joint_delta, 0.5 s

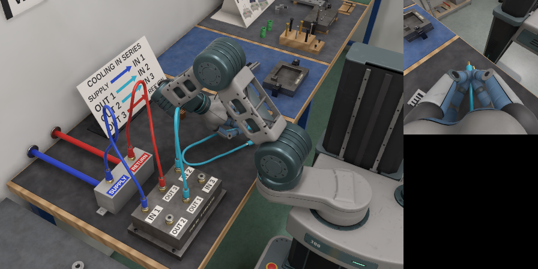R joints 72 19 35 112 63 53 -136, -96 -363 927, -53 53 -66, 83 16 -54, 2, tips 0 -7 159, 10 0 160, 0 14 157, -13 0 157. Torso joints 582. Base. Camera 836 32 1833, -63 -36 -69, -50 87 0

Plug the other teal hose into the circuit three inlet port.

R480613183653297476490498t500525483i462500472m500470479r530500479 B500500500
